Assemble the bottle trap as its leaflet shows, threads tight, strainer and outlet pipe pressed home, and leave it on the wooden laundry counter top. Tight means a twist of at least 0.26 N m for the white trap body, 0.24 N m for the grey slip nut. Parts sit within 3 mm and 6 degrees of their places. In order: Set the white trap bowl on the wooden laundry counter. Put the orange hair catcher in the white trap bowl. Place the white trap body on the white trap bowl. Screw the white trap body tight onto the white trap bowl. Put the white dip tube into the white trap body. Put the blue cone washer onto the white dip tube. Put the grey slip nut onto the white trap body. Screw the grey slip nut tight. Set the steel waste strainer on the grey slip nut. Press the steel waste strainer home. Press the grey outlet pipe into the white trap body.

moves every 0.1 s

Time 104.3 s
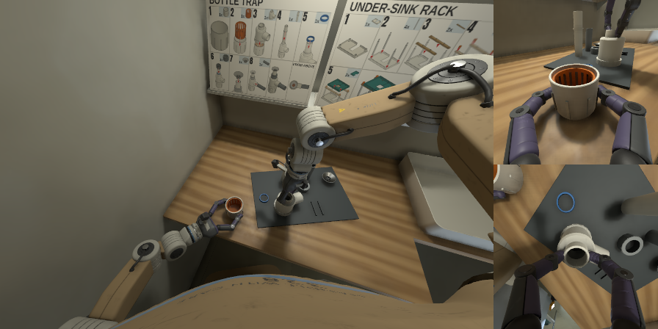C551 R537634322500600500571500571033t500476645i500526646e581535312 L487654318578517560561500421061t500538646i500461646e425612230

R487465498501497500500t500527489
R474463497500496500500t500526489i500461482
R459469496500495499500i500462482e463479500
R450478496500494499500
R444482496500493500500t500525490i500463483
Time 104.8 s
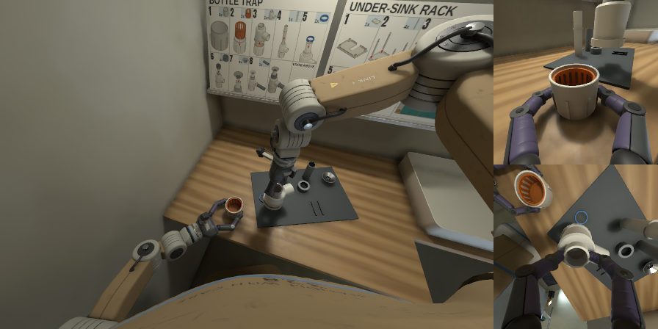C551 R522619321500600500565499576033t500476645i500526646e568524312 L487654318578517560561500421061t500538646i500461646e425612230

R444483495500492500500
R444483495500492500500
R446486495500493500500
R451496496500494501500
R460507496501495501500
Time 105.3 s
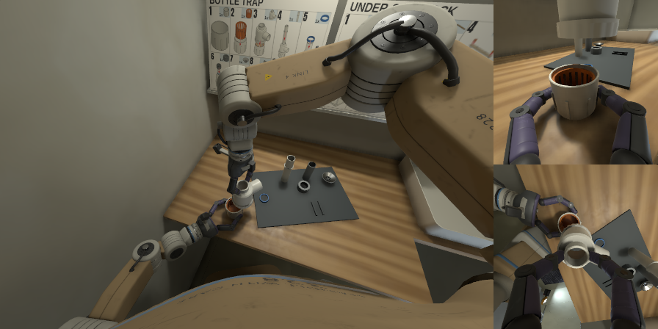C551 R496613319501600499556500583033t500476645i500526646e542523306 L488654318578517560561500421061t500538646i500461646e426612230

R477517498501496501500
R493520499
R502514500
hold
hold
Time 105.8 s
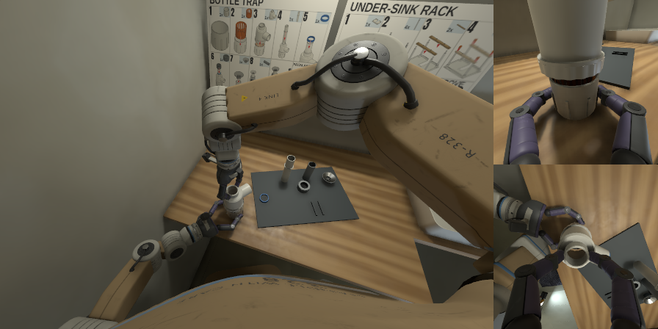C551 R488620319500600500552500585033t500476645i500526646e535528304 L488654318578517560561500421061t500538646i500461646e426612230

hold
hold
hold
R502499499
R503499499
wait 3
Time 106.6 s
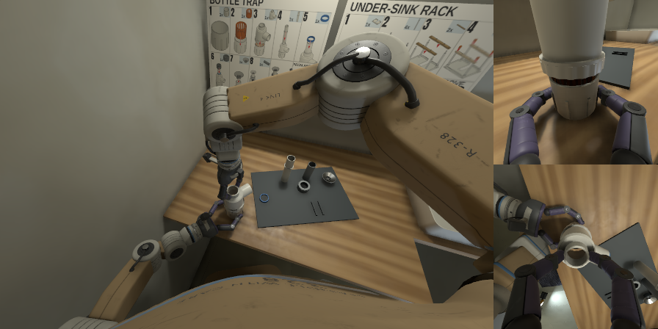C551 R488621319500600500552500585033t500476645i500526646e536528304 L488654318578517560561500421061t500538646i500461646e426612230

R502503499
R502507498
R502508498
R501507499500503500500
R501504499500523500500
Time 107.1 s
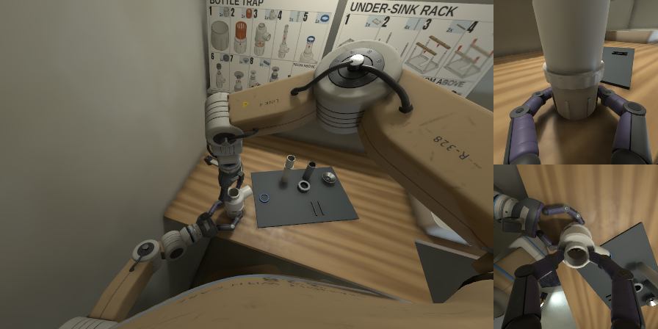C551 R489624319500600500553500585033t500476645i500526646e536530304 L488654318578517560561500421061t500538646i500461646e426612230

R501501499500544500500
R502501500500556500500
R502501500500559500500e501510502
R502501499500559500500e500505500
R502500499500560499500e498504500
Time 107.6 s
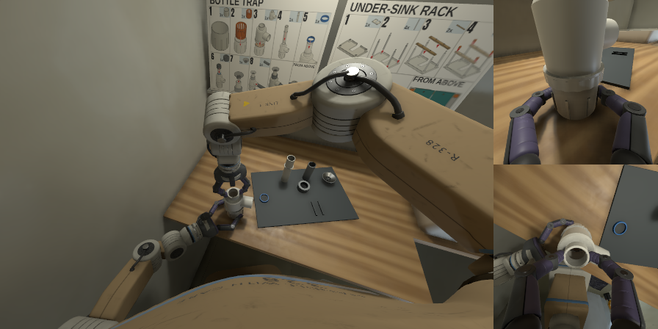C551 R488624319500600500599500511033t500476645i500526646e536535305 L488655318578517560561500420061t500538646i500460647e426612230

R502500499500560499500e498502500
R502501499500560500500e499499498
R503500500501560500500
R503500499500559500500e501504500
R503501499500560500500e500501500
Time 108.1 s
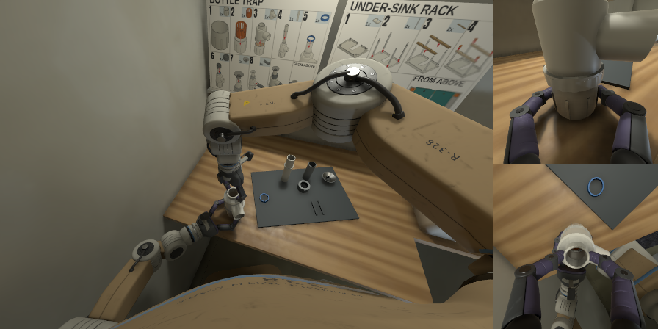C551 R488624319500600500568500427033t500476645i500526646e537535305 L488654318578517560561500420061t500538646i500461647e426612230

R502501499500560500500e499500499
R502500499500559500500e500502500
R502500499500558500500e500501501
R503500499500559500500e500501500
R503500499500559500500e499502500 Le501499502
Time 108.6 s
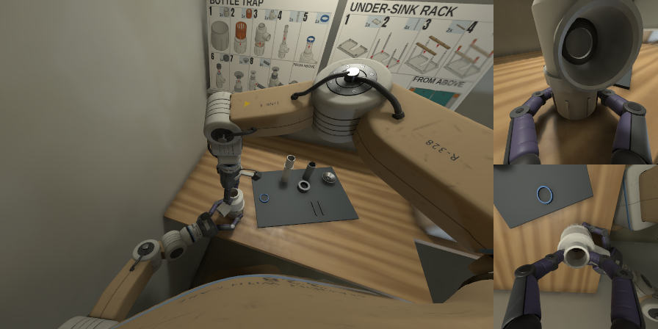C551 R489625319500600500462500407033t500476645i500526646e537535305 L488655318578517560561500420061t500538646i500460647e426612230

R502501499500560500500e500502501
R502501498500559500500e500501500
R502500498500559500500e500501500
R502500499500559500500e499500499
R502500499500559500500e499501499
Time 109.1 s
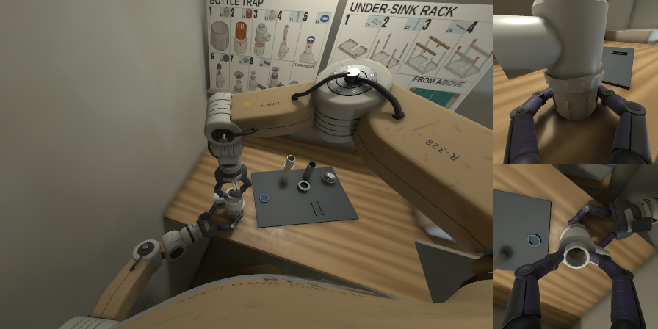C551 R489625319500600500401500487033t500476645i500526646e537535306 L488655318578517560561500420061t500538646i500460647e426612230

R502500498500559500500e498503499 Le499500501
R502501498500559500500e500504499
R502500498500558500500e499501500
R502500499500559500500 Le500500501
R502501499500556500500e500508501
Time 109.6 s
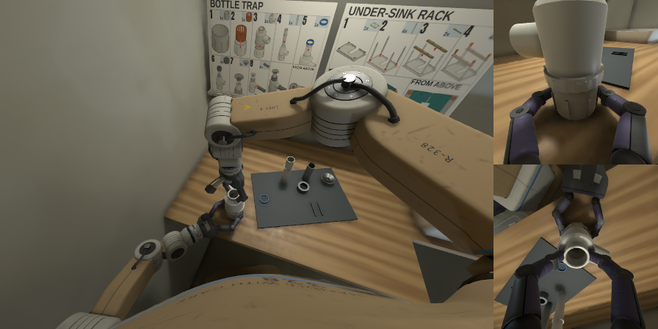C551 R489626319500600500438500578033t500476645i500526646e537538306 L488656318578517560561500420061t500538646i500460647e426612231

R501501498500537500500
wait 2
R502500499500500500500
Rt500519493i500471489
Rt500507498i500490497
Rt500499500i500501500
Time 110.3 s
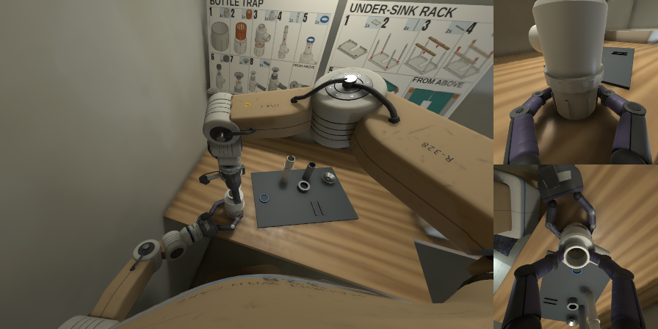C551 R489625319500600500467500594035t500475645i500527646e537538306 L488655318578517560561500420061t500538646i500460647e426612230

Rt500497500i500503500
Rt500495500i500504500
Rt500493500i500505500
Ri500505500
hold
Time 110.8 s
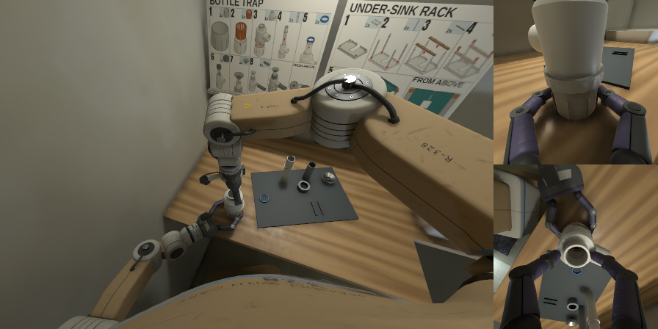C551 R489626319500600500466500594049t500467645i500533646e537538306 L488655318578517560561500421061t500538646i500460647e426612230

Ri500501500
R501498499
R501497499500496500500t500500501
R501498498500478500500
R501498498500458500500
R501499499500447500500
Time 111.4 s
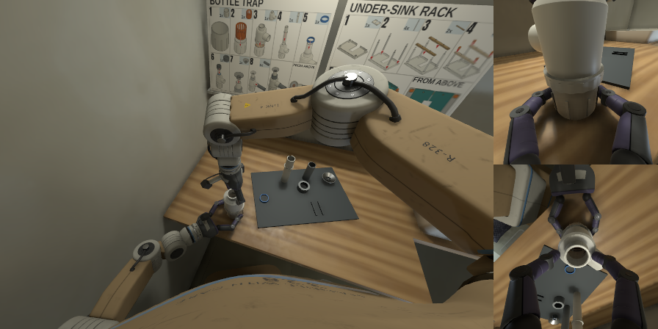C551 R489625319500600500441500580050t500467646i500533646e537536305 L488655318578517560561500421061t500538646i500460647e426612230

R501498499500445500500e497487498
R501499499500445500500
R502498499500446500500
R502498499500446500500
R502498499500445500500
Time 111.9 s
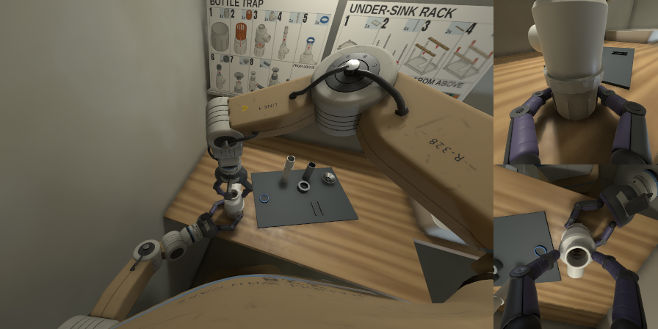C551 R489625319500600500400500497050t500467646i500533646e535531304 L488655318578517560561500421061t500538646i500460647e426612230

R501499499500445500500e498496498
R501499499500444500500e499499499
R501499499500446500500e500501500
R501498499500445500500e498501499
R501499499500445500500e499503500
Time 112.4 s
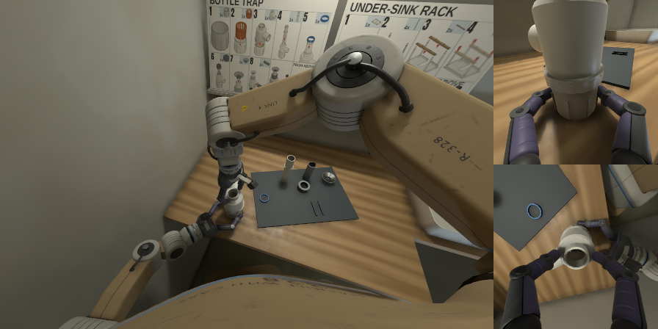C551 R489625319500600500446500416050t500467646i500533646e535528304 L488655318578517560561500421061t500538646i500460647e426612230

R501498499500444500500e498501499
R502499499500444500500e500500500
R502499499500444500500e500500500
R501498499500446500500e500499500
R501498499500444500500e498501499
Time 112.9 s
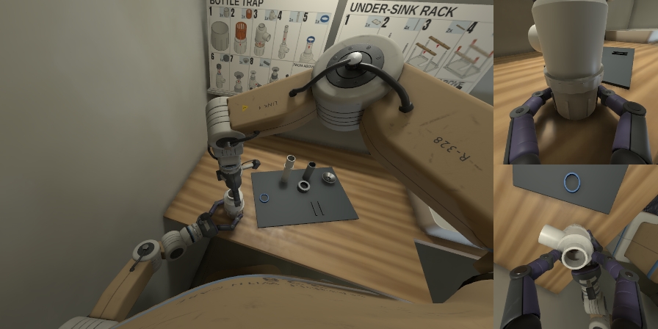C551 R489625319500600500540500408050t500467646i500533646e535528304 L488655318578517560561500421061t500538646i500460647e426612230

R501499499500444500500e498501499
R501499499500445500500e501502501
R501498499500445500500
R502498499500445500500e500500500
R501499499500445500500e501502501
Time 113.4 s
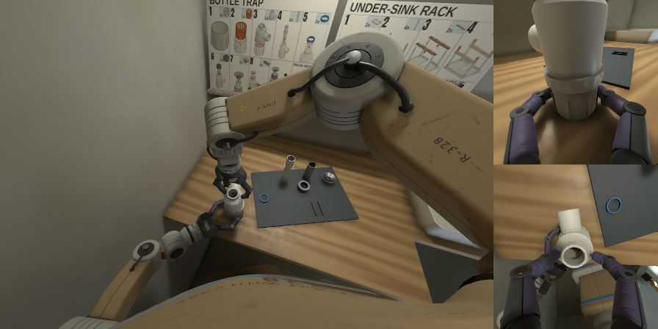C551 R489625319501600500598499481050t500467646i500533646e534528303 L488655318578517560561500421061t500538646i500460647e426612230

R501499499500444501500e501503501
R501499499500444500500e500500500
R502498499500445500500e500500500
R501498499500445500500e500500500
R501499499500444500500e501502501
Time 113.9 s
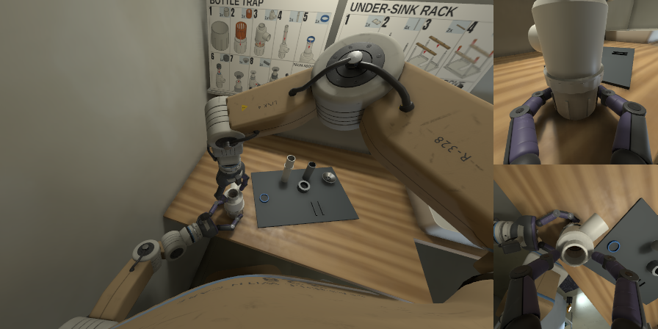C551 R489624319500600500570500571050t500467646i500533646e535528303 L488655318578517560561500421061t500538646i500460647e426612230

R501499499500445500500e500500500
R502499499500449500500e500500500
R501498499500466500500
R501498499500486500500
hold
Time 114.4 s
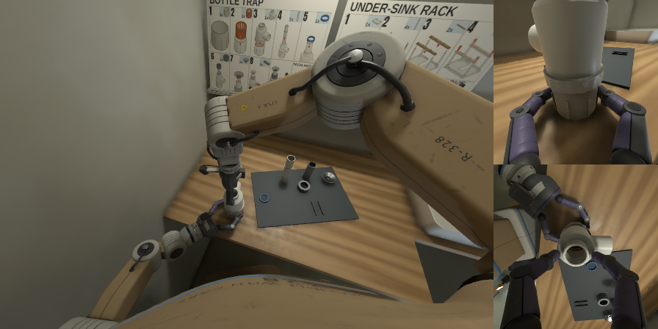C551 R489624319501600500509500600050t500467646i500533646e535527303 L488654318578517560561500421061t500538646i500460647e426612230

hold
R501499499t500506500i500495501
R500500499i500489501
Rt500506499i500490500e500505501
Rt500506500i500494500
